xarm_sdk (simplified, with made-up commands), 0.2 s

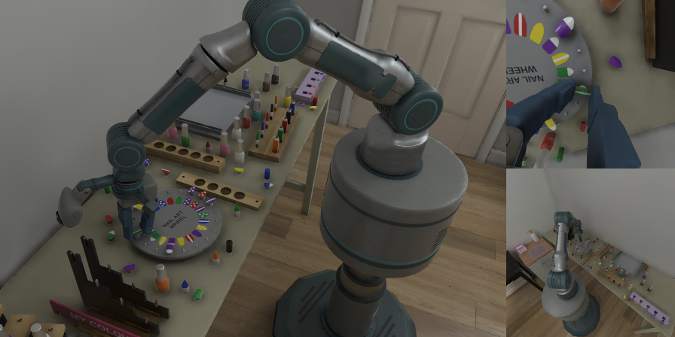R 393 564 854, 2 8 -100, 29 95 8, 25. Base. Camera -248 969 1672, 46 -61 -64, -78 -63 5
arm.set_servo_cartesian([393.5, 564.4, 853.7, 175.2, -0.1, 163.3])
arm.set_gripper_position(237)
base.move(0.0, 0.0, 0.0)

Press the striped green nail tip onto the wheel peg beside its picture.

arm.set_servo_cartesian([393.5, 563.4, 846.2, 175.2, -0.1, 163.3])
arm.set_gripper_position(0)
